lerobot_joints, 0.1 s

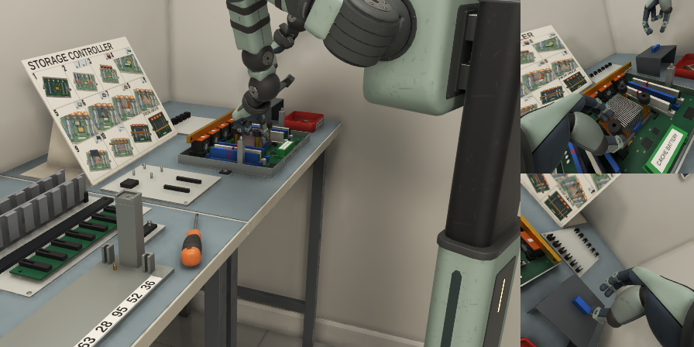R joints 118 14 1 68 -13 -16 -27, 673 -250 133, 1 0 -100, 94 35 1, 28, tips 12 19 104, 20 60 105, 5 59 105, -8 34 56. L joints 117 3 25 116 4 40 16, 478 4 64, 3 -50 -86, -100 -7 1, 34, tips 13 -16 104, 20 -62 106, 5 -62 105, -8 -34 55. Torso joints 795. Base. Camera -434 1052 481, 61 -71 -36, -75 -66 2
{"right_j1.pos": 117.6, "right_j2.pos": 13.8, "right_j3.pos": 0.9, "right_j4.pos": 67.8, "right_j5.pos": -13.4, "right_j6.pos": -16.5, "right_j7.pos": -26.6, "right_grip.pos": 34, "right_thumb_x.pos": 12.5, "right_thumb_y.pos": 19.2, "right_thumb_z.pos": 104.2, "right_index_x.pos": 19.8, "right_index_y.pos": 59.6, "right_index_z.pos": 105.2, "right_middle_x.pos": 5.1, "right_middle_y.pos": 59.3, "right_middle_z.pos": 105.1, "right_ring_x.pos": -8.2, "right_ring_y.pos": 33.5, "right_ring_z.pos": 56.0, "left_j1.pos": 117.1, "left_j2.pos": 2.7, "left_j3.pos": 25.2, "left_j4.pos": 116.4, "left_j5.pos": 3.8, "left_j6.pos": 39.6, "left_j7.pos": 16.4, "left_grip.pos": 42, "left_thumb_x.pos": 12.8, "left_thumb_y.pos": -15.6, "left_thumb_z.pos": 104.4, "left_index_x.pos": 19.8, "left_index_y.pos": -62.3, "left_index_z.pos": 105.5, "left_middle_x.pos": 5.5, "left_middle_y.pos": -62.3, "left_middle_z.pos": 105.2, "left_ring_x.pos": -8.1, "left_ring_y.pos": -33.9, "left_ring_z.pos": 55.1, "t1.pos": 794.7, "forward.pos": 0.0, "left.pos": 0.0, "turn_left.pos": 0.0}

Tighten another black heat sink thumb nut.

{"right_j1.pos": 117.6, "right_j2.pos": 13.8, "right_j3.pos": 0.8, "right_j4.pos": 67.8, "right_j5.pos": -13.4, "right_j6.pos": -16.5, "right_j7.pos": -26.6, "right_grip.pos": 35, "right_thumb_x.pos": 12.5, "right_thumb_y.pos": 19.1, "right_thumb_z.pos": 104.2, "right_index_x.pos": 19.8, "right_index_y.pos": 60.3, "right_index_z.pos": 105.1, "right_middle_x.pos": 5.1, "right_middle_y.pos": 59.4, "right_middle_z.pos": 105.0, "right_ring_x.pos": -8.2, "right_ring_y.pos": 33.5, "right_ring_z.pos": 56.3, "left_j1.pos": 116.5, "left_j2.pos": -0.4, "left_j3.pos": 30.6, "left_j4.pos": 117.3, "left_j5.pos": 19.8, "left_j6.pos": 43.4, "left_j7.pos": 34.2, "left_grip.pos": 42, "left_thumb_x.pos": 12.3, "left_thumb_y.pos": -15.4, "left_thumb_z.pos": 104.1, "left_index_x.pos": 19.8, "left_index_y.pos": -62.4, "left_index_z.pos": 105.5, "left_middle_x.pos": 5.5, "left_middle_y.pos": -62.3, "left_middle_z.pos": 105.3, "left_ring_x.pos": -8.1, "left_ring_y.pos": -34.0, "left_ring_z.pos": 55.4, "t1.pos": 794.7, "forward.pos": -0.2, "left.pos": -0.1, "turn_left.pos": 0.0}
